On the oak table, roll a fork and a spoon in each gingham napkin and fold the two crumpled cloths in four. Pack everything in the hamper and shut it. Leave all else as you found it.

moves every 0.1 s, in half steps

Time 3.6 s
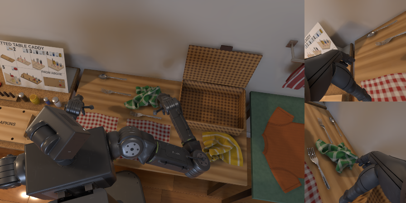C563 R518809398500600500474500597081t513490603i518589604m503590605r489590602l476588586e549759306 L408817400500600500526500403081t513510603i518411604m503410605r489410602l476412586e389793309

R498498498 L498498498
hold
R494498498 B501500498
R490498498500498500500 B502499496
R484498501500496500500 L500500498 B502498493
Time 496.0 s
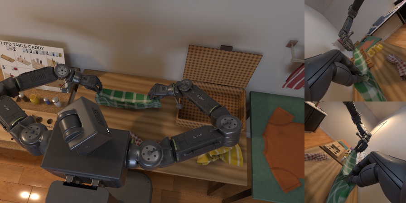C563 R505776393458591506410458513000t513532605i517542606m507541606r490538602l477540592e576721328 L437776402542591493410542514000t510468605i517460605m502459606r489462602l476460592e340730369

R500450498e498452504 L500450498e502452500
R500442498e498446502 L500442498e502446500
R500438498e498440504 L500438498e500440500
R500438498e498438504 L500438496e502440502
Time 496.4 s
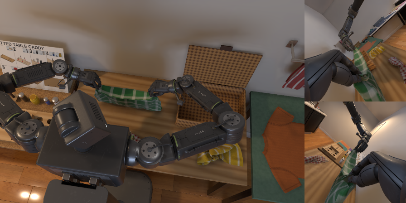C563 R505768393458591506410458513000t513532605i517542606m507541606r490538602l477540592e576713328 L437768402542591493410542514000t510468605i517460605m502459606r489462602l476460592e340722369

R500442498e498440504 L498442498e502440502
R500450498e498442506 L498452498e502442502
R498464498e498458506 L498466498e502458502
L500480498
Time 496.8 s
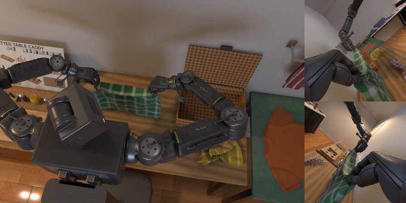C563 R505760393458591506410458513000t513532605i517542606m507541606r490538602l477540592e576704328 L437760402542591493410542514000t510468605i517460605m502459606r489462602l476460592e341713369

hold
R500496496
hold
hold
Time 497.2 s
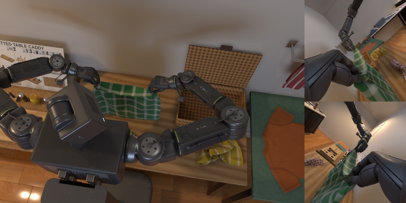C563 R505760393458591506410458513000t513532605i517542606m507541606r490538602l477540592e576703328 L437760402542591493410542514000t510468605i517460605m502459606r489462602l476460592e341712369

hold
hold
hold
hold
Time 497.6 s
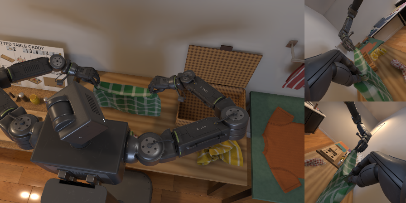C563 R505760392458591506410458513000t513532605i517542606m507541606r490538602l477540592e576703328 L437760402542591493410542514000t510468605i517460605m502459606r489462602l476460592e341712369

hold
hold
hold
hold
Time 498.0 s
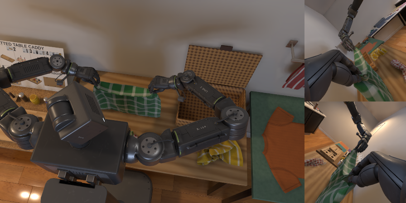C563 R505760392458591506410458513000t513532605i517542606m507541606r490538602l477540592e576703328 L437760402542591493410542514000t510468605i517460605m502459606r489462602l476460592e341712369

hold
hold
hold
hold
